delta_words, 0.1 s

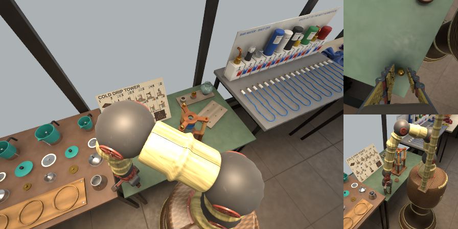R -195 937 196, 1 100 0, 76 -1 -65, 34. Base. Head -23 55. Camera 961, 0 82 57, 100 0 0

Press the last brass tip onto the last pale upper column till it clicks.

R right 1 down 1 near 1 tipaway 0 B500500500
